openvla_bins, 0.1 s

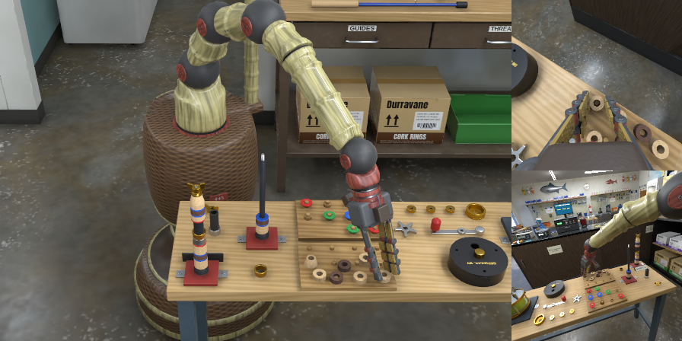R 299 229 1567, 25 94 23, -82 33 -47, 30. Base. Camera 1153, 0 -81 -59

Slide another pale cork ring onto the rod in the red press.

122 117 122 128 128 128 40 128 128 128
